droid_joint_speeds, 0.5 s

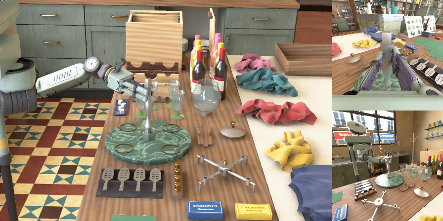R joints -119 65 79 128 58 45 43, 631 181 200, 81 -57 -17, -58 -82 0, 19. Torso joints 617. Base. Camera 708 -1403 858, 0 91 -42, 100 1 2

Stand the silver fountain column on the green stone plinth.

[-0.01, -0.02, 0.03, 0.00, 0.01, 0.00, 0.02, 1.00, 0.000, 0.000, 0.000, 0.000]
